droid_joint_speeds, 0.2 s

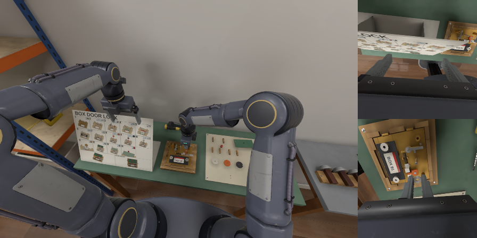R joints -28 49 5 95 -27 50 -33, 436 26 953, -1 0 -100, 100 -9 -1, 15. L joints 1 6 0 97 -21 77 4, 404 300 1152, 0 0 -100, 0 -100 0, 110. Torso joints 578. Base. Camera 51 13 1590, 66 10 -74, 14 -99 0

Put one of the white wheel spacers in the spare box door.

[-0.15, 0.23, 0.07, -0.27, -0.06, 0.10, -0.10, 0.92, 0.00, 0.00, 0.00, 0.00, 0.00, 0.00, 0.00, 0.00, 0.000, 0.000, 0.000, 0.00]
